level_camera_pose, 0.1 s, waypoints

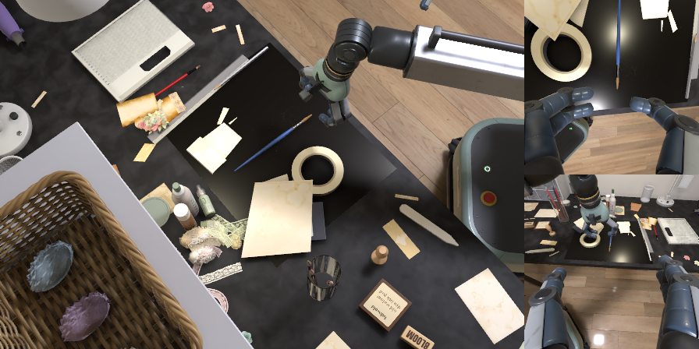R 215 939 794, -62 58 -53, -69 -7 72, 126, tips 0 -75 146, 12 74 147, -12 74 147. L 50 1098 602, -23 97 1, -57 -14 81, 46, tips 0 32 130, 12 -31 131, -12 -31 131. Camera 1206, -6 93 37, 100 6 0
R554735449438558447431493572126t500500500i500500500m500500500 L513775400477597501443486581046t500500500i500500500m500500500

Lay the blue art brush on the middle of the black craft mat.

done
